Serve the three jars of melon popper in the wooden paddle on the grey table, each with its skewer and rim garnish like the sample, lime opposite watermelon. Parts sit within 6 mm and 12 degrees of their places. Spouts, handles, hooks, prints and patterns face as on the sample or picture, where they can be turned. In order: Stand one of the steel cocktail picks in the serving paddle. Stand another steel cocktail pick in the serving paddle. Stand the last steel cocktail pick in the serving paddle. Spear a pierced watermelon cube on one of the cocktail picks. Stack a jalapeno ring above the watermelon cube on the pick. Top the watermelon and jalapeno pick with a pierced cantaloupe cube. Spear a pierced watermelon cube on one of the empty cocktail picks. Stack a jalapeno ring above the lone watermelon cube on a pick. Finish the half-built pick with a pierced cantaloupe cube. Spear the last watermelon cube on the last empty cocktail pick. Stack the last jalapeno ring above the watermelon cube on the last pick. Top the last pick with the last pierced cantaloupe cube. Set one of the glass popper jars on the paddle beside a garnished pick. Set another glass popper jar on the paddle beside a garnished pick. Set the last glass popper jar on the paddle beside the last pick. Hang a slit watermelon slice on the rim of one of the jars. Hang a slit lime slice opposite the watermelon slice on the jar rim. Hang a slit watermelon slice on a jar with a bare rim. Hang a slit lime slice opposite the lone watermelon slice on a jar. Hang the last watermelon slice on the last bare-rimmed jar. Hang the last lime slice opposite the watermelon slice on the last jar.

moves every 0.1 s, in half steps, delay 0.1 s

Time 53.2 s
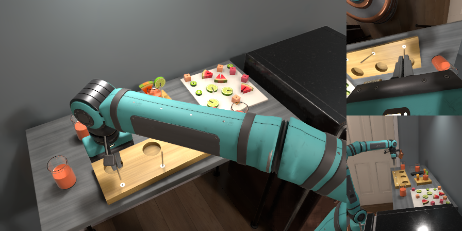C545 R454662356499600503412500452003

R504530498
R502526499
hold
hold
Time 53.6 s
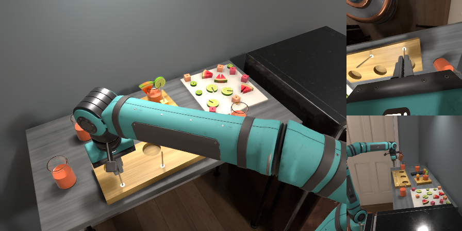C545 R454667356499600503412500452003

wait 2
R504498498
hold
R504500498
R502506499
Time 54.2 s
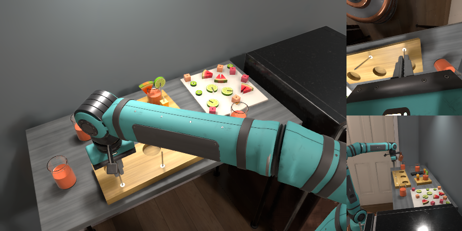C545 R454669356499600503412500452003

R502512499
R502518499
R502518499
hold
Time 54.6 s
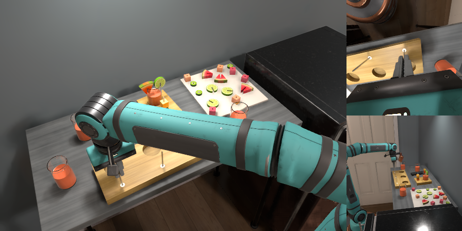C545 R454671356499600503412500452003

R504506498
hold
hold
hold
R502498499500500500530
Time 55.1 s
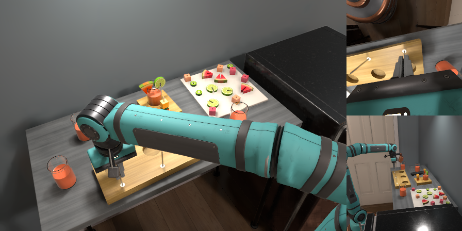C545 R454672356499600503412500452003

hold
hold
hold
R504494498
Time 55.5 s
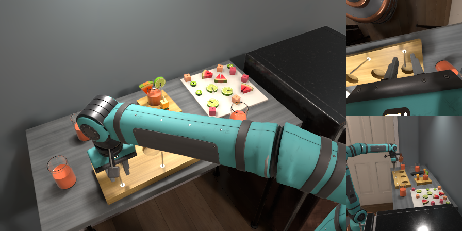C545 R454672356499600502412500452033

R504482498
R504462498
R504434498500504500500
R502410499500506500500
